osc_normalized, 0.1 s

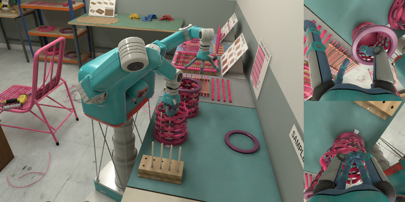R 331 -49 202, 0 1 -100, -100 10 0, 0, tips 0 -6 123, 7 0 124, 0 6 123, -5 0 124. L 351 348 282, 1 -1 -100, 28 -96 1, 39, tips 0 26 123, 95 0 110, 0 -26 123, -95 0 109. Base. Camera 680 -919 880, -39 74 -54, 88 47 2

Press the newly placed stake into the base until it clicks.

[-0.001, -0.002, -0.014, 0.000, 0.000, 0.000, 1.00, 0.000, 0.000, 0.000, 0.000, 0.000, 0.000, 0.000, 0.000, 0.000, 0.000, 0.000, 0.000, 0.000, 0.000, 0.000, 0.000, 0.000, 0.000, 0.37, 0.000, 0.000, 0.000, 0.000, 0.000, 0.000, 0.000, 0.000, 0.000, 0.000, 0.000, 0.000, 0.000, 0.000, 0.000]
